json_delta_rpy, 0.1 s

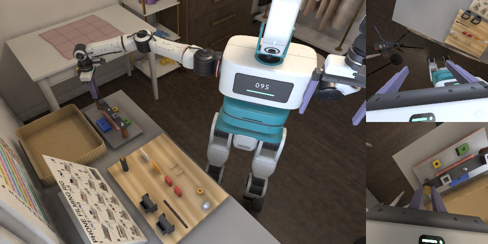R 89 -819 130, 0 0 -100, 93 37 0, 27. L 325 183 536, 0 0 -100, 0 -100 0, 128. Base. Camera 915 -40 1052, -63 -22 -75, -32 95 -1

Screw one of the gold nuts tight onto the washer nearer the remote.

{"right": {"position": {"x": 0.0, "y": 0.2, "z": -0.3}, "rotation": {"roll": 0.0, "pitch": 0.0, "yaw": -11.7}, "grip": 0.17}}
